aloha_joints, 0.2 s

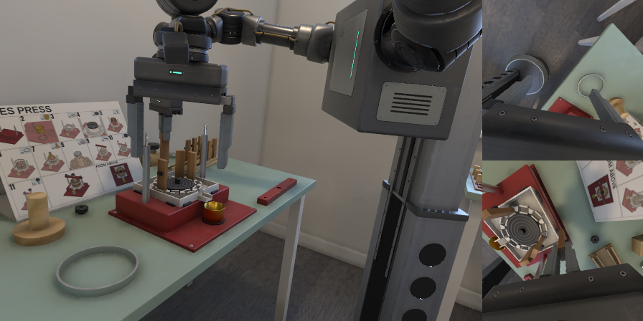R joints 99 18 -113 80 -71 12 -75, 594 -179 955, 0 0 -100, 74 -67 0, 11. L joints 128 52 -128 124 -72 15 -120, 430 371 1056, 0 0 -100, 99 -11 0, 110. Torso joints 776. Base. Camera 339 797 1174, 1 -96 -27, -100 -4 9
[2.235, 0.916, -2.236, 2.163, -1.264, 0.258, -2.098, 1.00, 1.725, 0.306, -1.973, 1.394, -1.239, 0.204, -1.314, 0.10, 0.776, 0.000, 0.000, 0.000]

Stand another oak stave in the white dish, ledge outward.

[2.234, 0.916, -2.236, 2.164, -1.263, 0.256, -2.098, 1.00, 1.739, 0.271, -1.993, 1.431, -1.214, 0.209, -1.217, 0.00, 0.776, 0.000, 0.000, 0.000]
